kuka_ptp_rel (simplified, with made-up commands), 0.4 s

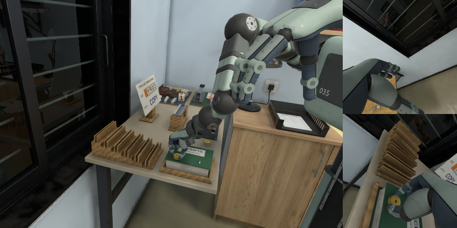R joints 108 -7 32 93 61 5 57, 513 -140 888, 0 1 -100, 63 -78 0, 9, tips 13 24 104, 13 55 105, 6 38 53, -9 36 47. L joints 155 44 55 108 70 -14 -30, 493 243 1244, 0 0 -100, -100 0 0, 81, tips 13 10 103, 18 -89 104, 3 -89 105, -11 -90 102. Torso joints 805. Base. Camera 661 472 1315, -17 -90 -40, -99 15 8

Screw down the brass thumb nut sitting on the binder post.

R: PTP_REL {A1 -9.35, A2 -10.08, A3 -7.69, A4 -31.95, A5 11.00, A6 -37.59, A7 16.56}
R: GRIP(0.0)
R: SET_thumb({thumb_x -0.8, thumb_y -4.5, thumb_z 1.1})
R: SET_index({index_x -0.8, index_y 5.1, index_z 1.8})
L: PTP_REL {A1 0.18, A2 0.14, A3 0.04, A4 0.17, A5 0.11, A6 -0.04, A7 0.03}
